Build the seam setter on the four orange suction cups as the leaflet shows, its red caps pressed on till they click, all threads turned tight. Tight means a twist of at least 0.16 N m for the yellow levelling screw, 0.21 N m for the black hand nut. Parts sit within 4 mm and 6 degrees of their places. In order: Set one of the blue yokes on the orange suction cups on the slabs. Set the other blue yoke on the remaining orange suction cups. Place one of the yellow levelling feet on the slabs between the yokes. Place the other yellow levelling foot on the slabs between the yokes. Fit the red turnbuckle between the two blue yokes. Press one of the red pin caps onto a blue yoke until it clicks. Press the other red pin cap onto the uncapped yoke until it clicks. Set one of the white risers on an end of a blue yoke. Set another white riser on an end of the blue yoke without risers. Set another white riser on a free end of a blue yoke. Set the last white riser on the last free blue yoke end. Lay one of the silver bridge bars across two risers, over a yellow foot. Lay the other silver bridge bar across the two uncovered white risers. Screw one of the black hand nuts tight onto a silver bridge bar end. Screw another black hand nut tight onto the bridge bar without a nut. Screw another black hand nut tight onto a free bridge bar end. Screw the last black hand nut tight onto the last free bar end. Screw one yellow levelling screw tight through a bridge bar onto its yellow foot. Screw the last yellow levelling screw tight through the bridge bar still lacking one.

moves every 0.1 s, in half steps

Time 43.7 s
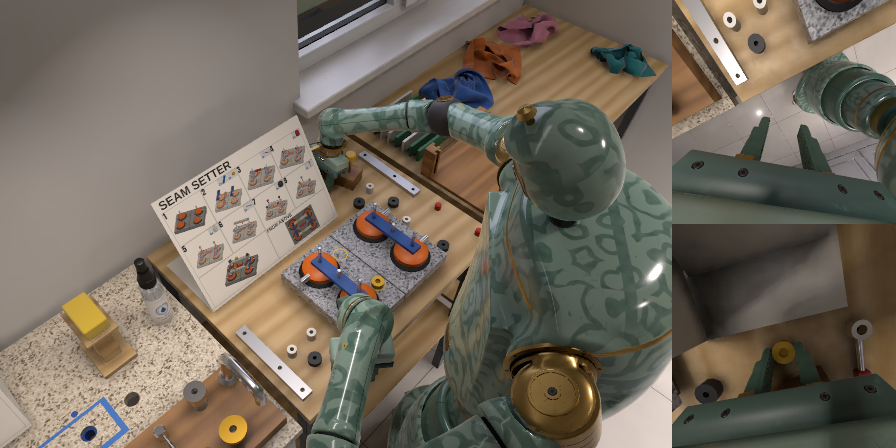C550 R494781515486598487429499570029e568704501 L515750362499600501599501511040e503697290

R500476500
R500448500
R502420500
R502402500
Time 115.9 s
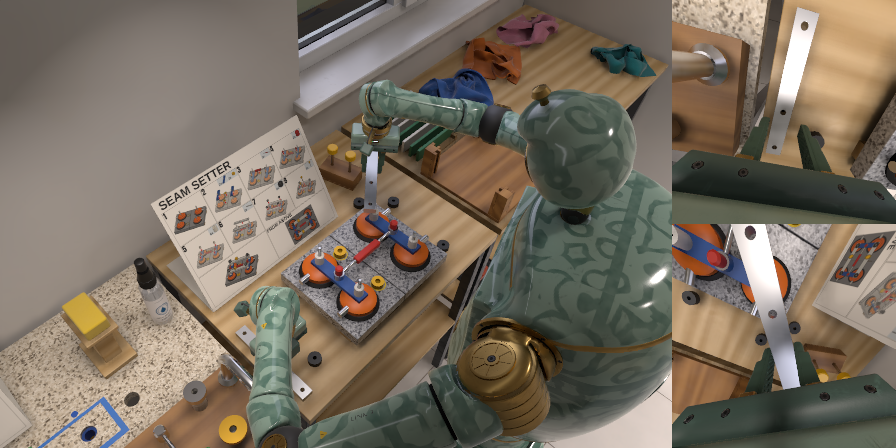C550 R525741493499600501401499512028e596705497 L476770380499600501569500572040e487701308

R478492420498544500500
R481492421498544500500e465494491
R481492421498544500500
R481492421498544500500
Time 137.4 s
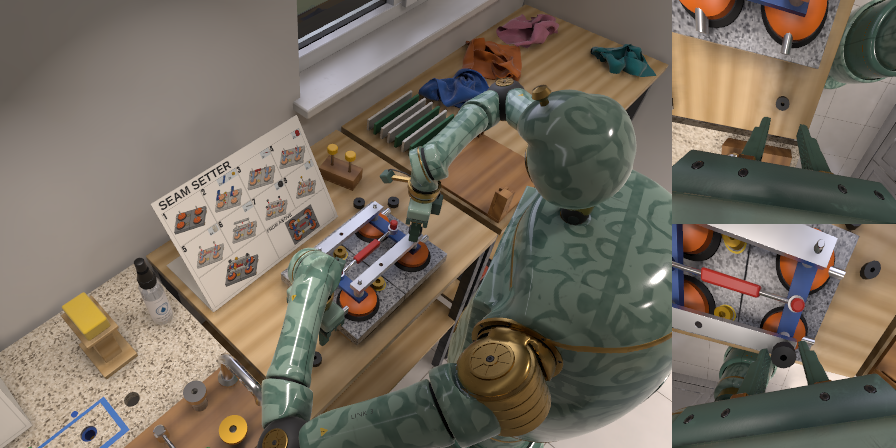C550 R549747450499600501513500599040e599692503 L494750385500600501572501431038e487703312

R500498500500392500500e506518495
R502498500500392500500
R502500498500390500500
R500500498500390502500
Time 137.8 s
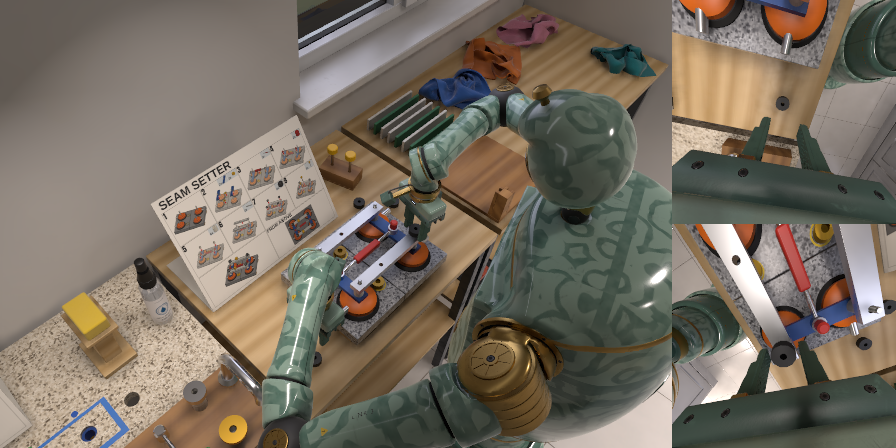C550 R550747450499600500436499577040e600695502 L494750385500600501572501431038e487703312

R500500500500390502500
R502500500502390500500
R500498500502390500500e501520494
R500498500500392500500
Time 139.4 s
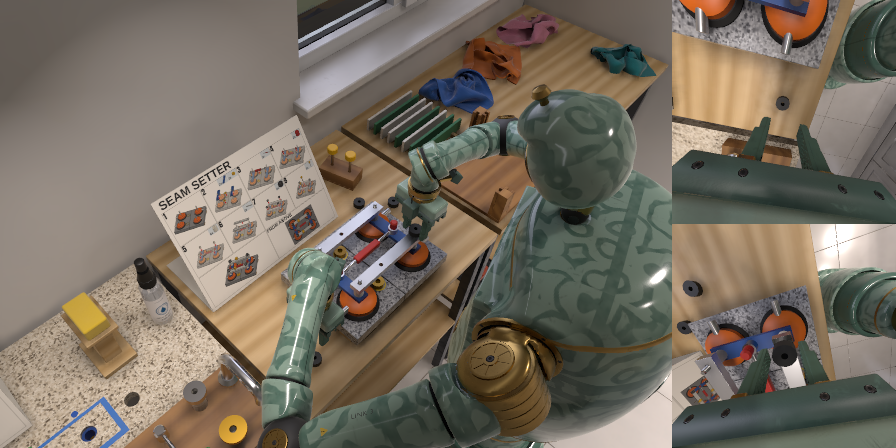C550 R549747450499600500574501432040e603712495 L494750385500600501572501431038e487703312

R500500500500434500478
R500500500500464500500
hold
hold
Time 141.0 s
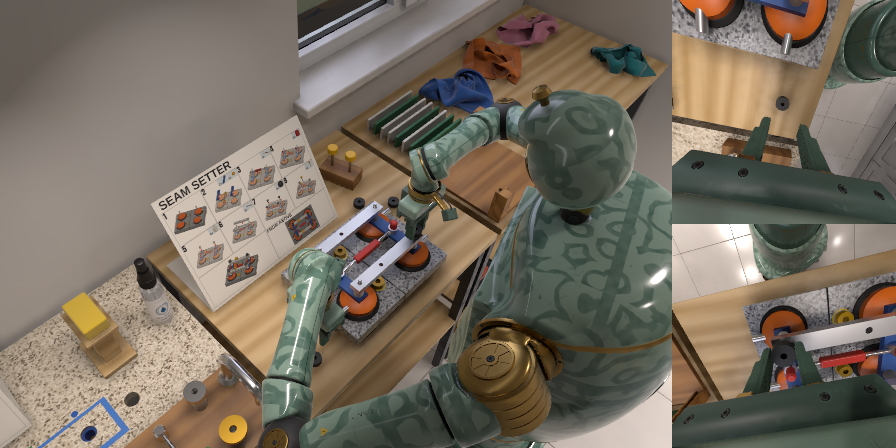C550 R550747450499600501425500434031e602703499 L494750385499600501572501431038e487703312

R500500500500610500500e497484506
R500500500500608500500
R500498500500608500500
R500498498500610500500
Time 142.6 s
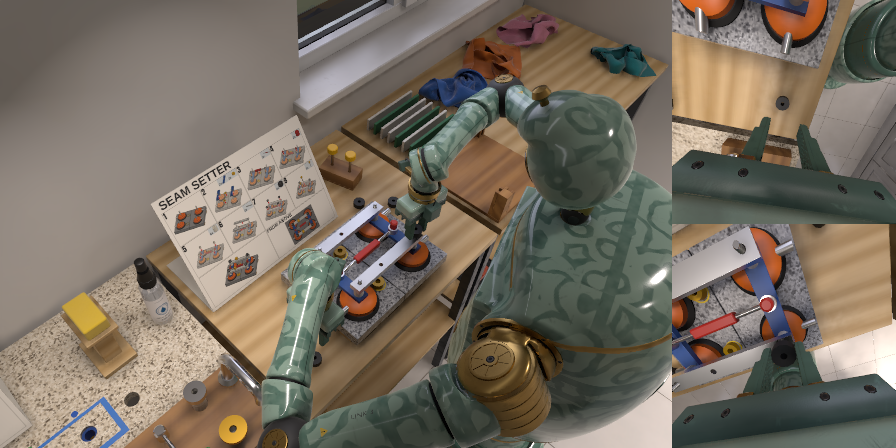C550 R550747450499600501584500555031e599690503 L494750385499600501572501431038e487703312

R498498502500566502500
R498498502500536500500
R498498502500512502500
hold
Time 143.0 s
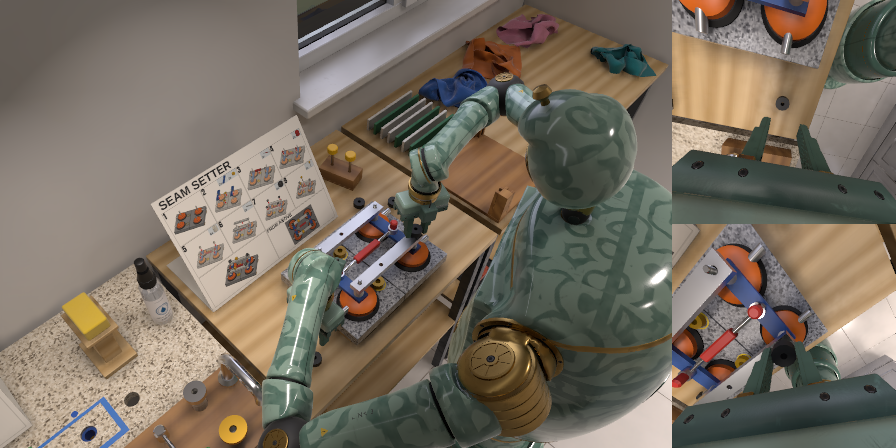C550 R550747450499600500594501534031e599689503 L494750385500600501572501431038e487703312

hold
R498498502500498502510
hold
R500500500500496500500
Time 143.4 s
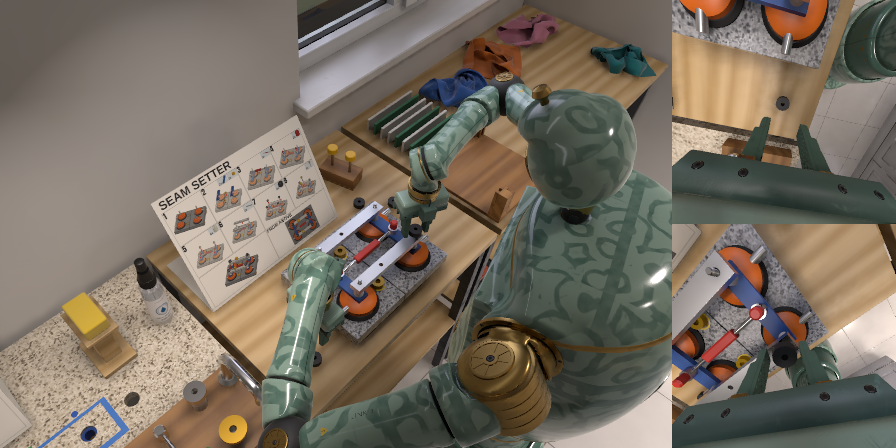C550 R549747450499600500594501535041e599689503 L494750385500600501572501431038e487703312

R502500498500474500500
R502500498500448500500
R500500500500420500500
R500500500500400500500
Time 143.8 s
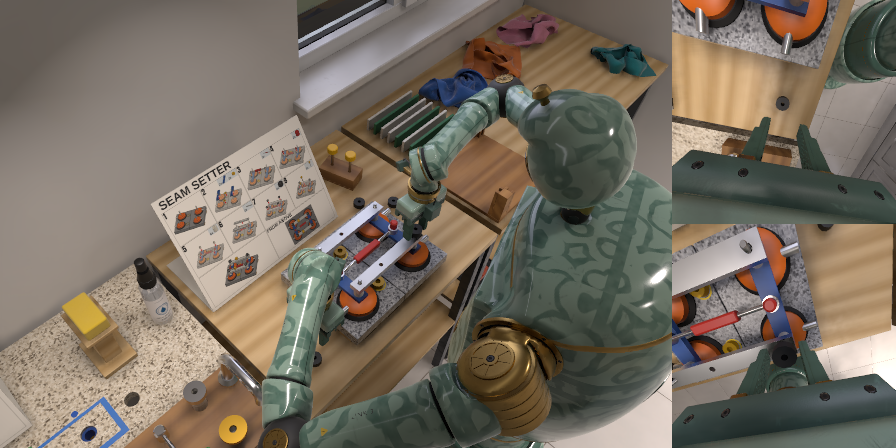C550 R549747450499600500569500573041e599690503 L494750385500600501572501431038e487703312

R500498500500392500500
R502498500500390500500e504518498
R502500500500392502500
R500500500500392502500
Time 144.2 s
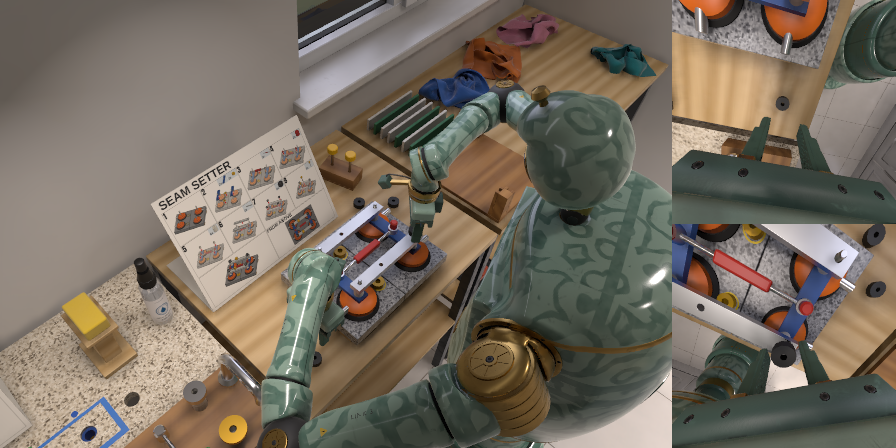C550 R549747450499600500493500600041e600693503 L494750385500600501572501431038e487703312

R500498500502390500500
R502500498502390500500
R500500498500392500500
R500500500500392500500e505520493
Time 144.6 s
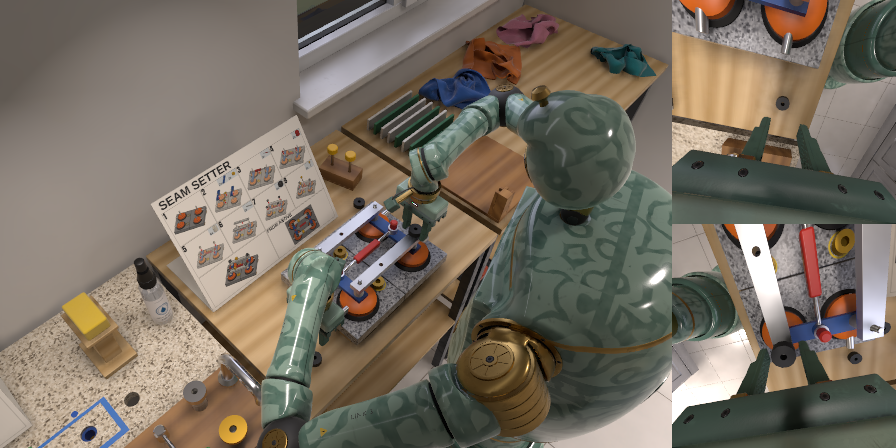C550 R549747450499600500422499563041e600696502 L494750385500600501572501431038e487703312

R500500500500390500500
R502500500500390502500
R502500500500390502500
R500498500502390500500
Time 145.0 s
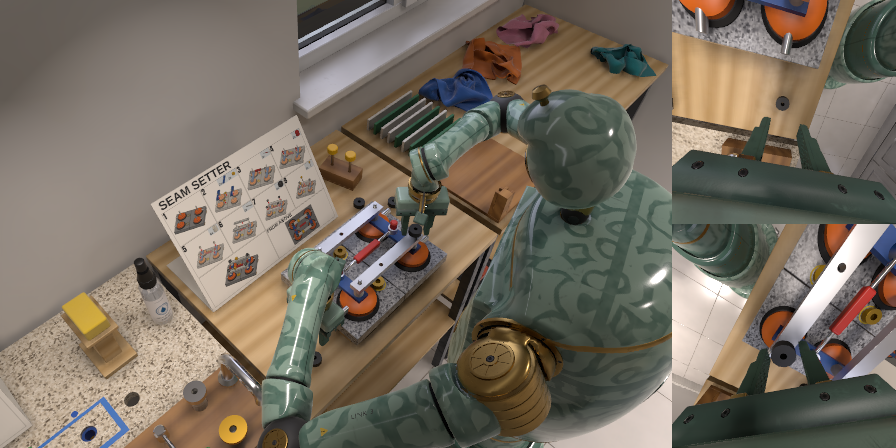C550 R550747450499600500401499485041e602699501 L494750385500600501572501431038e487703312

R500498500502390500500e501520492
R500500500500390500500
R502500498500390500500
R502500498500392502500
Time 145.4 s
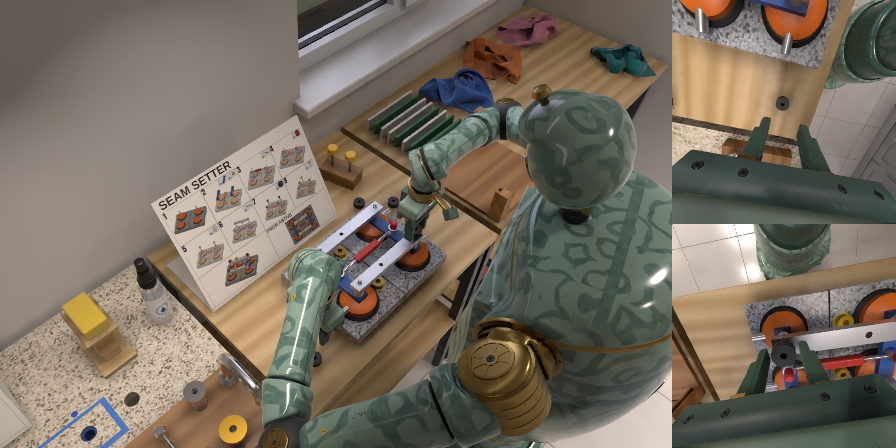C550 R550747450499600501444500417041e602703499 L494750385500600501572501431038e487703312

R500500500500390502500e505522491
R500498500500390500500
R500498500500390500500
R500500500500392500500e505524487
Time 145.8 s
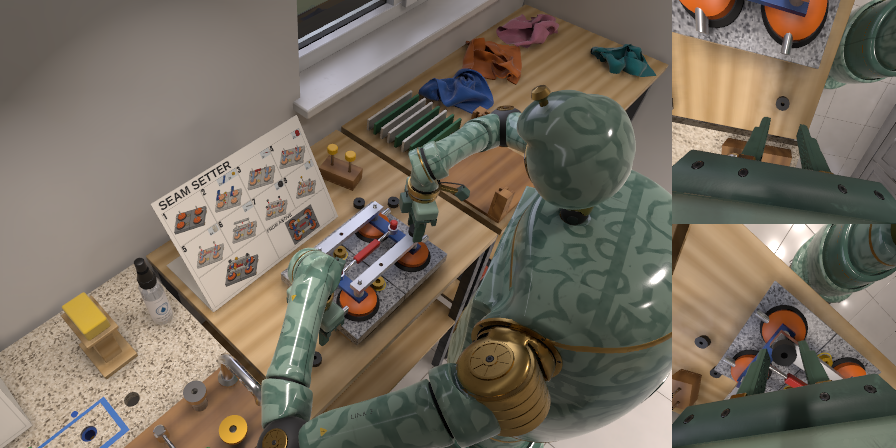C550 R549747450499600500524500403041e603707498 L494750385500600501572501431038e487703312

R502500500500392500500
R502500500500396502500
R500500500500410502500e503522488
R500500500502434500477
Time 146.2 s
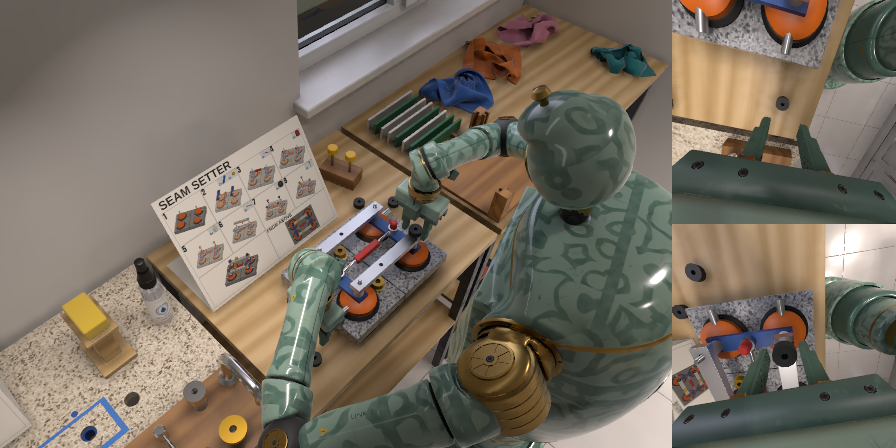C550 R549747450499600500582501442041e604712495 L494750385500600501572501431038e487703312

R500500498502464500500
R500498498500488500500
hold
R500498500500506500500
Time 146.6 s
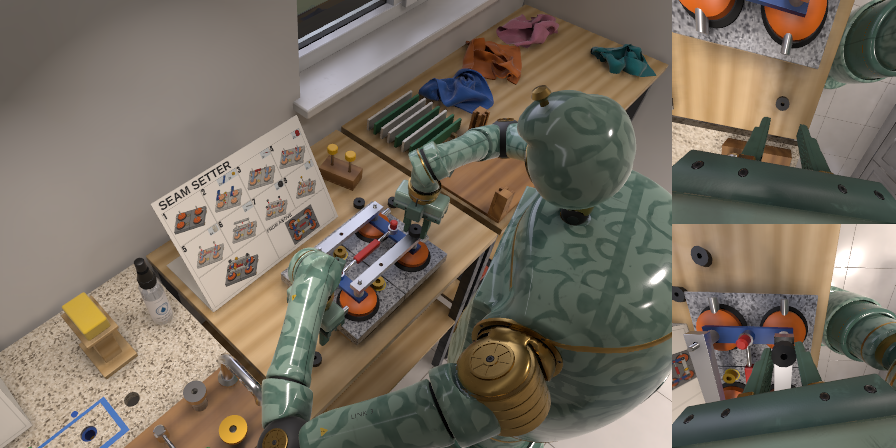C550 R550747450499600500587501451030e603713494 L494750385499600501572501431038e487703312

R500498500500526500500
R500498500500552500500
R500498500500580500500e499486508
R500498500500600500500
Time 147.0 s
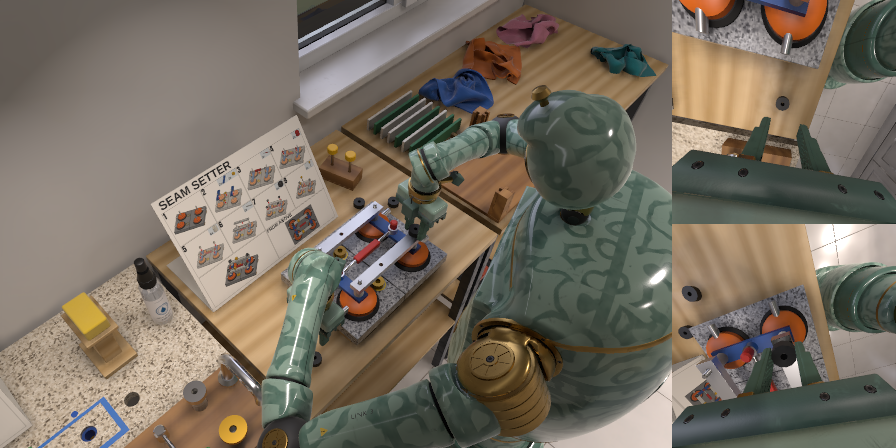C550 R550747450499600500556501417030e603711495 L494750385499600501572501431038e487703312

R500498500500608500500
R500498500500610500500
R500498500500608500500e497482508
R500498500500610500500
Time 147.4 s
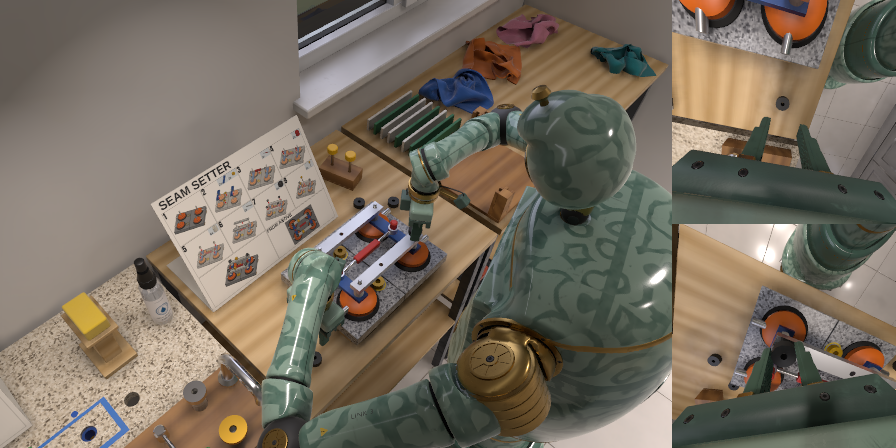C550 R550748450499600501477500403030e603706498 L494750385500600501572501431038e487703312

R500498500500610500500
R500498500500610500500
R500498500500608500500e497486506
R500498500498610500500
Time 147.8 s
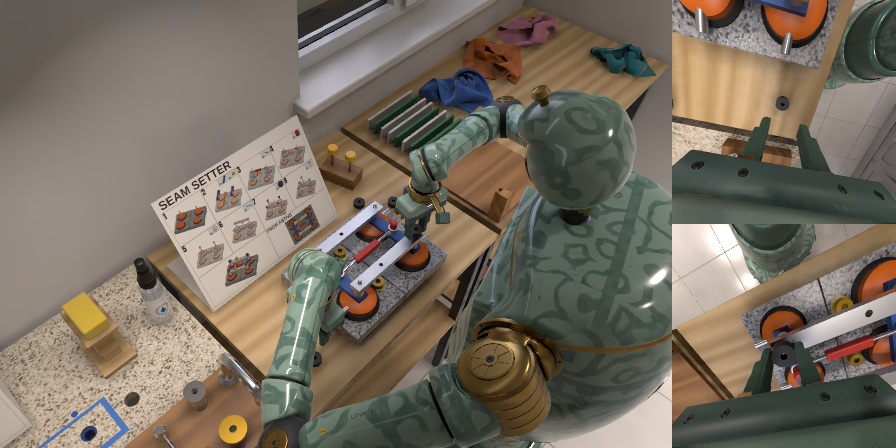C550 R550748450499600501413499451030e602702500 L494750385500600501572501431038e487703312

R500498500498610500500
R500498500500610500500
R500498500500610500500
R498498500500608500500e498488504
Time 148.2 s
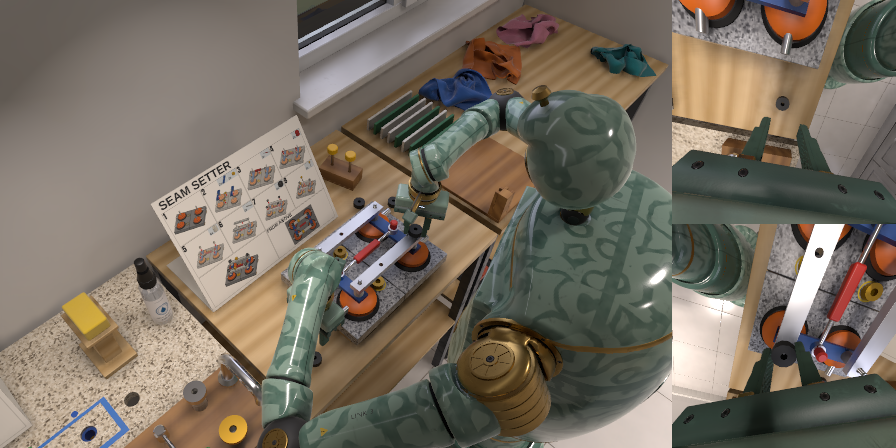C550 R550748450499600501405499531030e601698501 L494750385499600501572501431038e487703312

R498498500500608500500
R498498500500610500500
R498498500498610500500
R498498500498610500500
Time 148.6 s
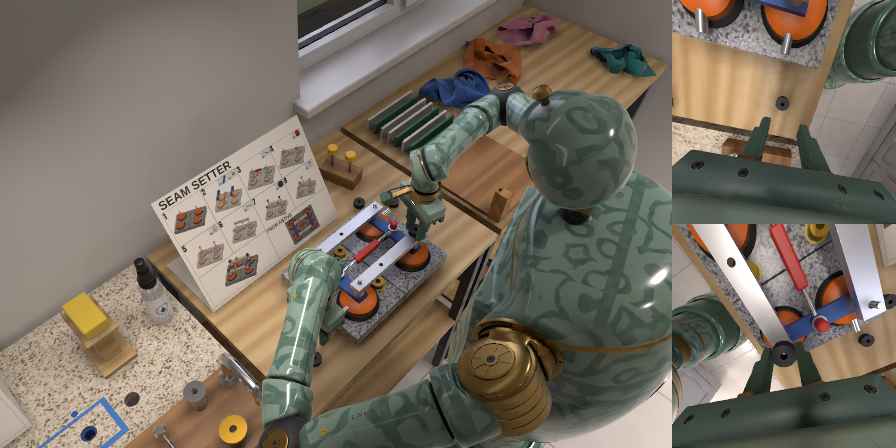C550 R550748450499600501459499591030e600695502 L494750385499600501572501431038e487703312

R498498500500610500500e498492502
R498498500500610500500
R498498500500608500500
R498498500500608500500
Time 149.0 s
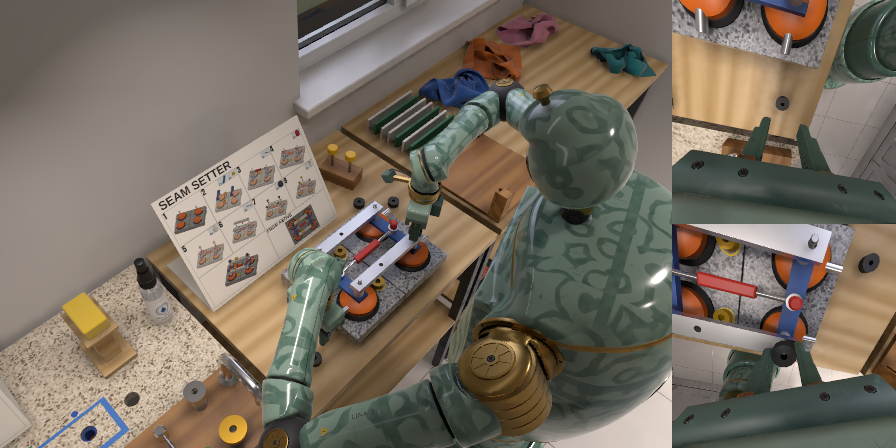C550 R550748450499600501539500592030e599692503 L494750385499600501572501431038e487703312

R498498500500610500500
R498498500500608500500
R498498500500588500500
R498498502500566500500
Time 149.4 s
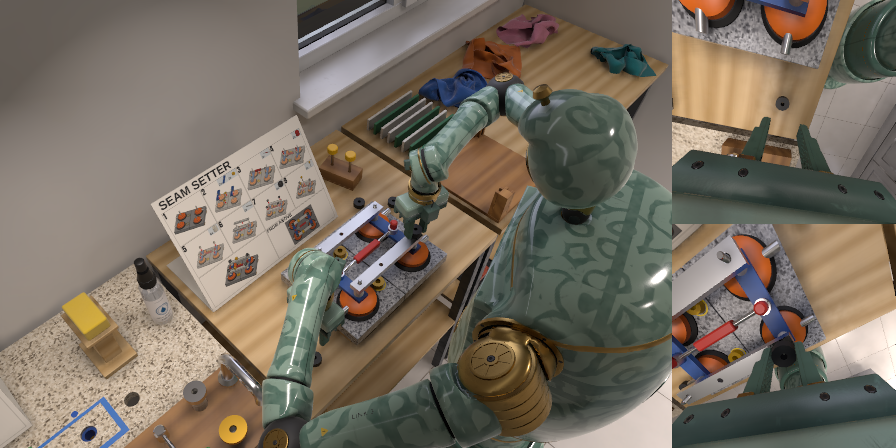C550 R550748450499600501590500544030e598689503 L494750385499600501572501431038e487703312

R498498502500536500500e502502502
R498498502500512502500
hold
hold
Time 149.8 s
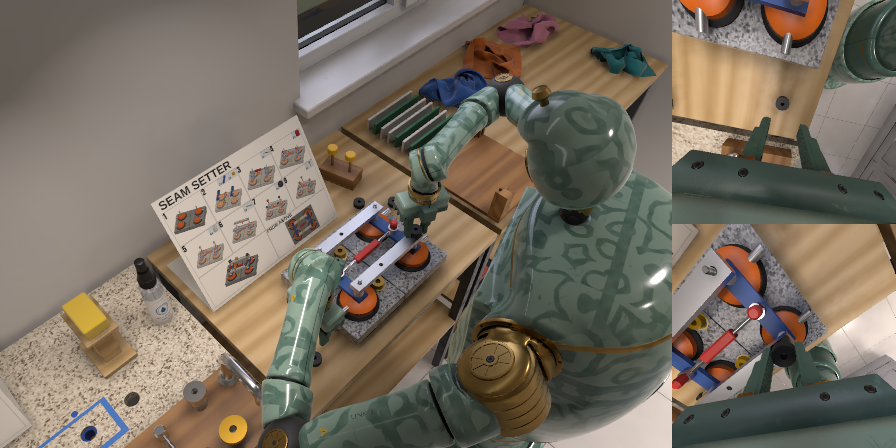C550 R550748450499600501594500534030e599689503 L494750385500600501572501431038e487703312

R498498500500498502510
hold
hold
R502500500
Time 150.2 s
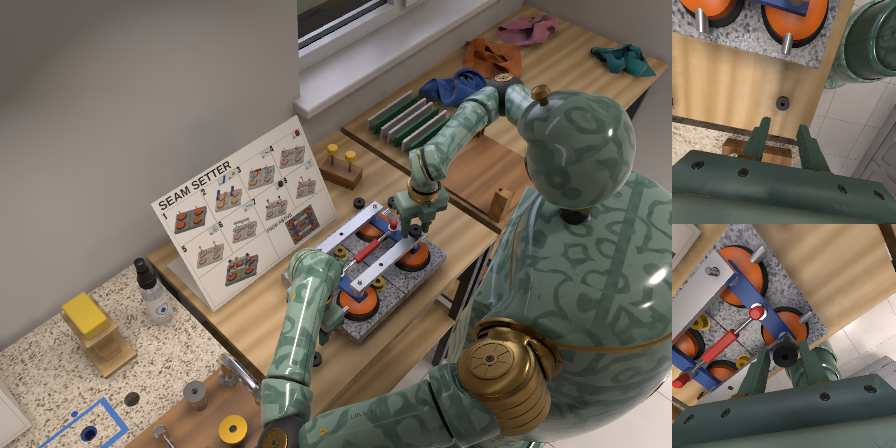C550 R549748450499600501594501534040e599689503 L494750385500600501572501431038e487703312

R502500500500496500500
R502500500500474500500
R500500500500448500500
R500498500500422500500
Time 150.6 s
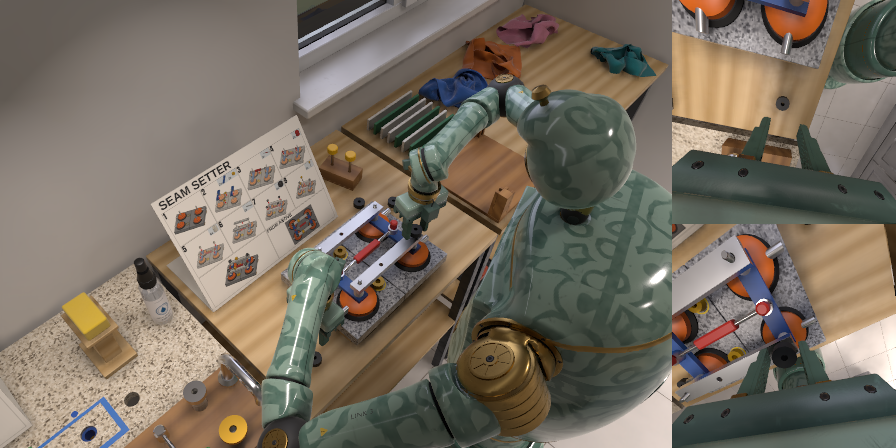C550 R549748450499600501581501558040e599690503 L494750385500600501572501431038e487703312

R500498498500402500500
R502500498500392500500
R502500500500390500500
R500500500500390500500e504518496
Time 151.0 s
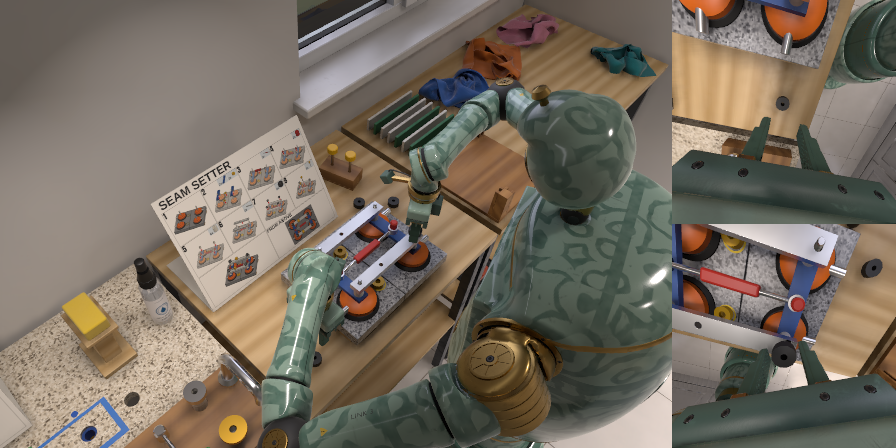C550 R550748450499600500514500599040e600692503 L494750385500600501572501431038e487703312

R500500500502390502500
R502500500502390502500
R502498500500390500500
R500498500500392500500
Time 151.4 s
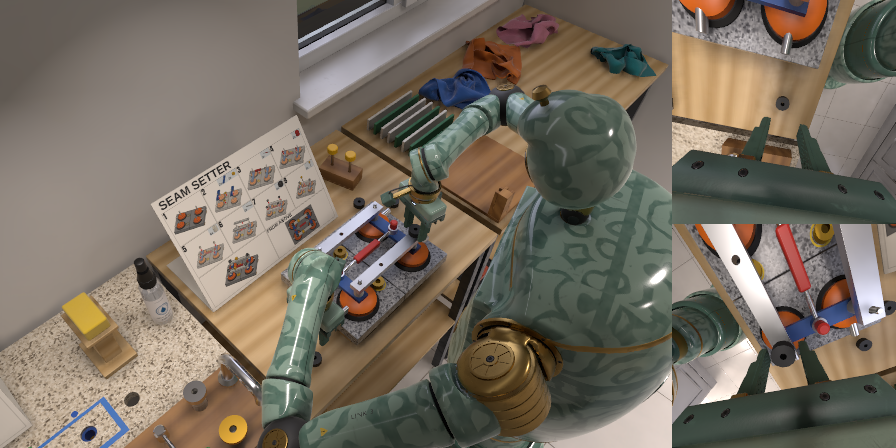C550 R549747450499600500437499577040e601695502 L494750385500600501572501431038e487703312

R500500500500392500500e501520492
R500500498502390500500
R500500498502390500500
R502500500500390500500
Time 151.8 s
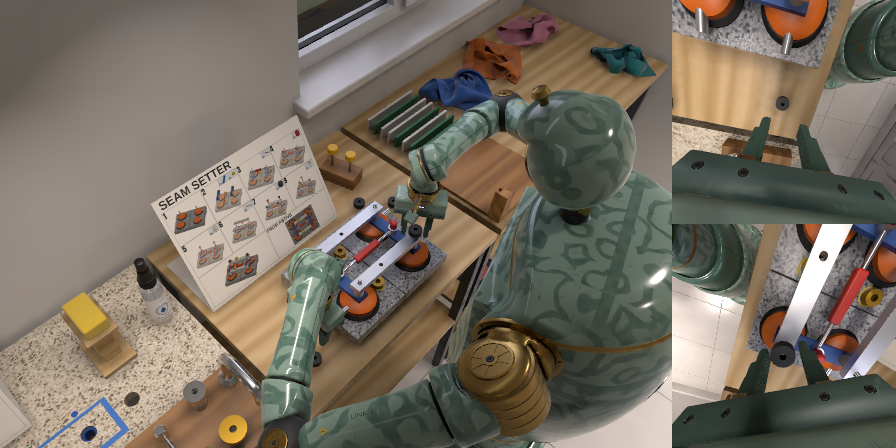C550 R549748450499600501400499505040e601699501 L494750385500600501572501431038e487703312

R502500500500390500500
R502498500500392502500e505520491
R500498500500392502500
R500500500500390500500
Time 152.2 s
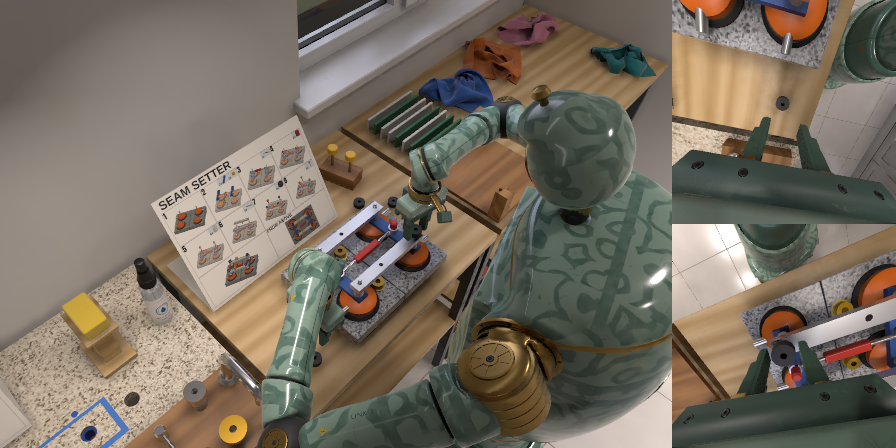C550 R549748450499600500428499430040e602702500 L494750385500600501572501431038e487703312

R500500500500390500500
R500500498500390500500e505522491
R502500500500392502500
R502500500500392502500
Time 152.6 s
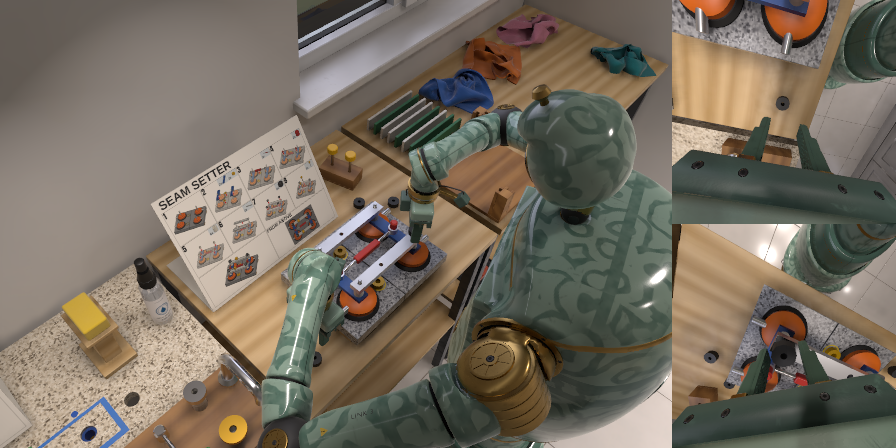C550 R550748450499600500503500400040e603706498 L494750385500600501572501431038e487703312

R500498500502390500500e501522490
R500498498502390500500
R500500498500394500500
R500500500500412500500
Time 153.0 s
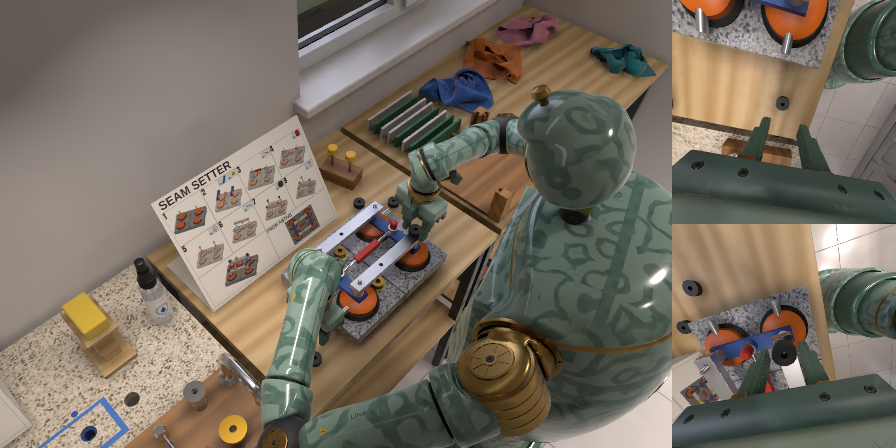C550 R549748450499600501574501432040e603711495 L494750385500600501572501431038e487703312

R502500500500434500478
R502500500500464500500
hold
hold
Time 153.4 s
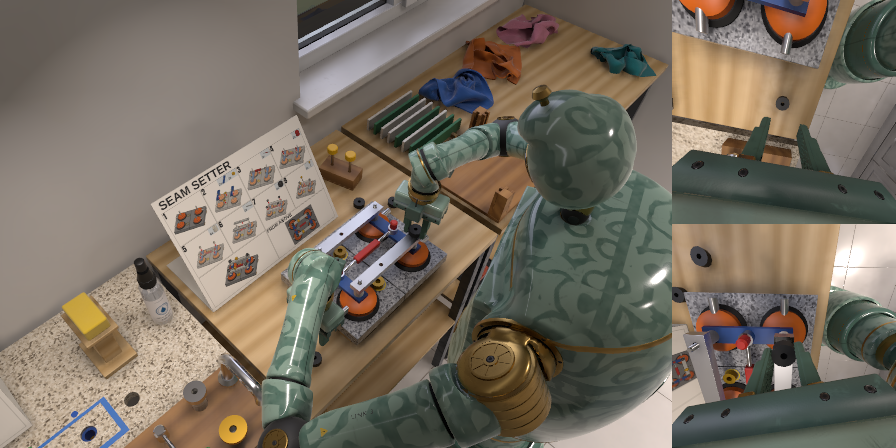C550 R550748450499600500587501451029e603712495 L494750385500600501572501431038e487703312

R500500500500504500500
R500500500500524500500e500502500
R500500500500552500500
R500500500500580500500
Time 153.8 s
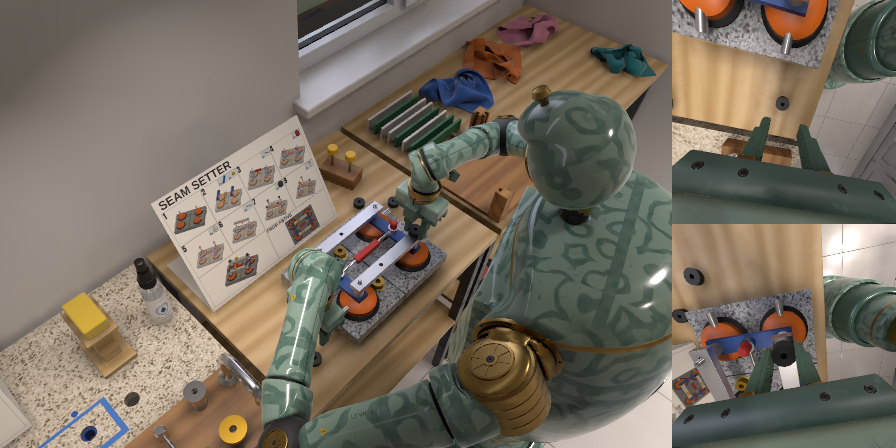C550 R550748450499600500576501435029e603712495 L494750385500600501572501431038e487703312

R500500500500600500500
R500500500500606500500e499482510
R500500500500608500500
R500500500500610500500
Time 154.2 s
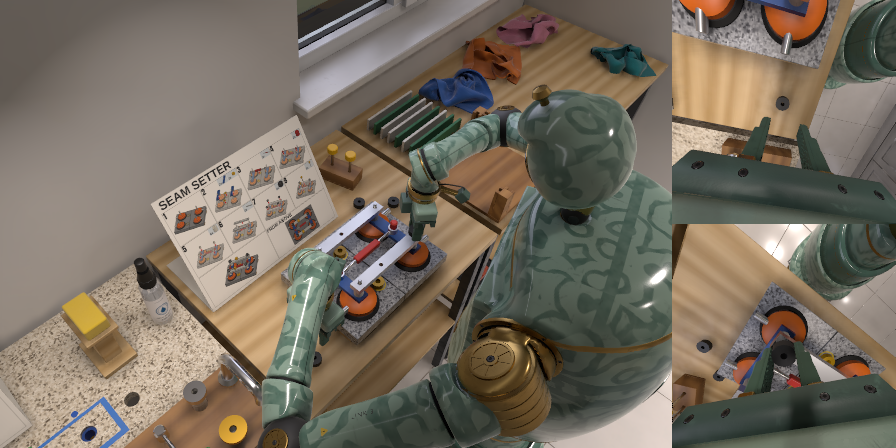C550 R550748450499600500498500400029e603707497 L494750385499600501572501431038e487703312

R500500500500610500500
R500500500500610500500e499486506
R500500500500610500500
R500500500500610500500
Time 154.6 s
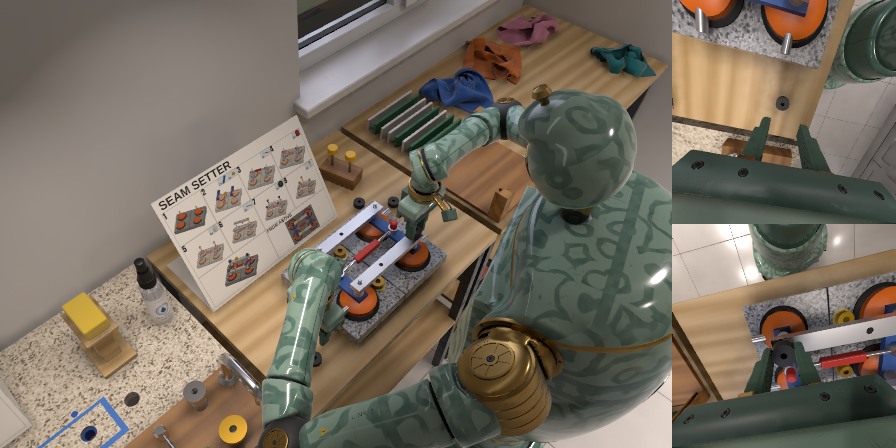C550 R550748450499600501425499434029e602703499 L494750385499600501572501431038e487703312

R500500500500610500500
R500500500500608500500
R500500500500608500500e496490504
R500500500500610500500
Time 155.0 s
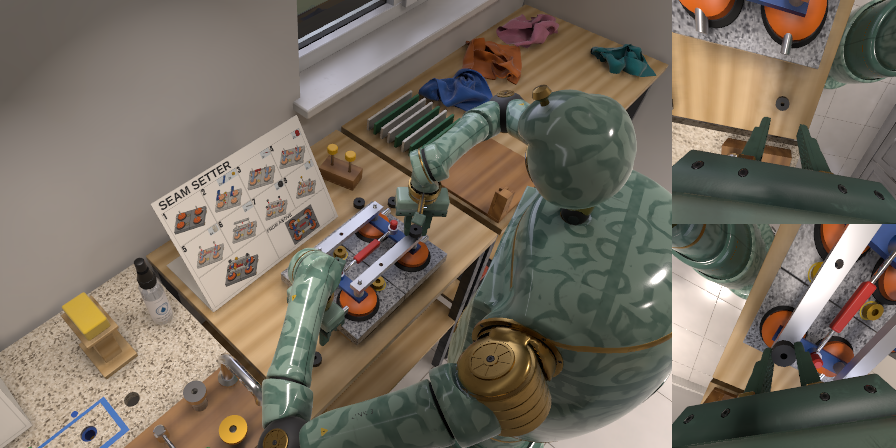C550 R550748450499600501401499511029e601699501 L494750385500600501572501431038e487703312

R500500500498610500500
R498500500498610500500
R498500500500610500500
R498500500500610500500
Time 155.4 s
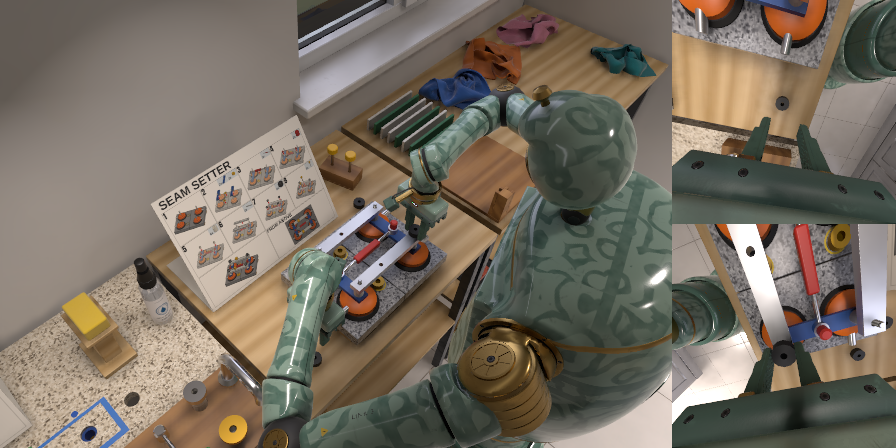C550 R550748450499600501441499580029e600695502 L494750385499600501572501431038e487703312

R498500500500608500500e498492502
R498500500500610500500
R498500500498610500500
R498500500498608500500
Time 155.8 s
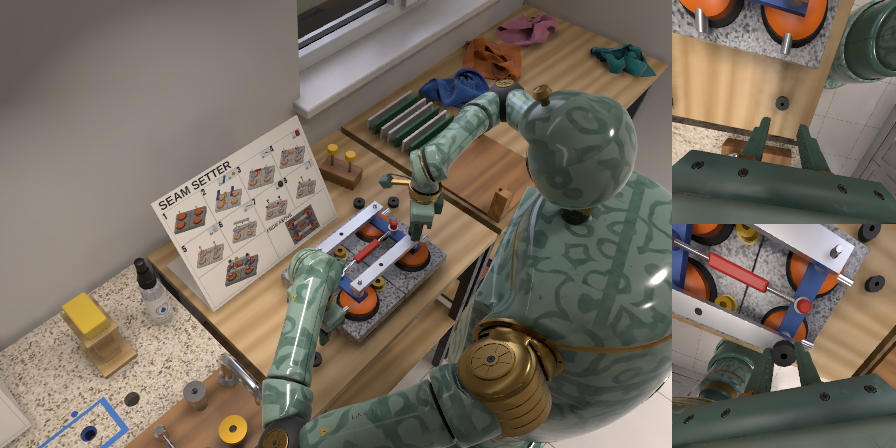C550 R550748450499600501519499598029e600693503 L494750385499600501572501431038e487703312

R498500500498608500500
R498500500498610500500
R498500500498606500500e500494502
R498500502498588500500
